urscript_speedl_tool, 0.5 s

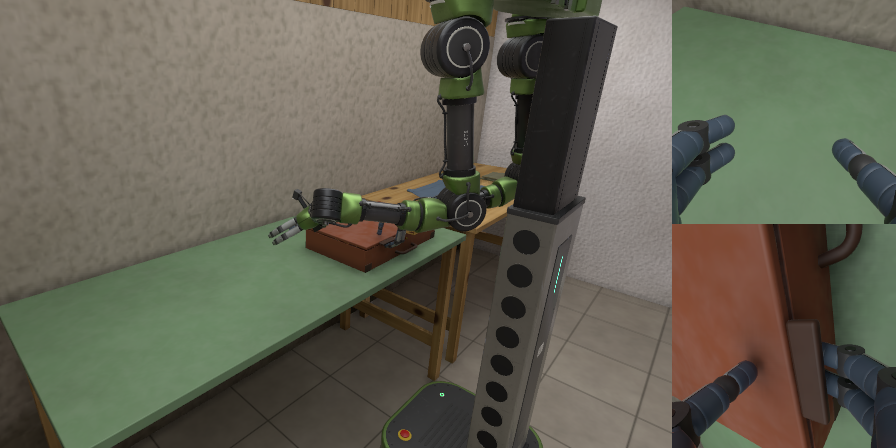R 190 562 1368, -40 83 38, 55 55 -63, 40, tips 0 -29 146, 12 28 147, -12 29 147. L -141 435 1081, -71 59 38, 49 2 87, 74, tips 0 46 146, 12 -45 147, -12 -45 147. Base. Camera 665, 1 35 94, 100 -2 0

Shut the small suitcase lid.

speedl(in_tool([0.002, 0.013, 0.000, 0.00, 0.00, 0.00]), a=5) # right
rq_move(159) # right
set_thumb([0.000, -0.008, 0.000]) # right
set_index([0.000, 0.010, 0.000]) # right
set_middle([0.000, 0.009, 0.001]) # right
speedl(in_tool([0.000, 0.000, 0.000, 0.00, 0.00, 0.00]), a=5) # left
rq_move(106) # left
set_thumb([0.000, 0.000, 0.000]) # left
set_index([0.000, 0.000, 0.000]) # left
set_middle([0.000, 0.000, 0.000]) # left
set_base([0.000, 0.000, 0.000])
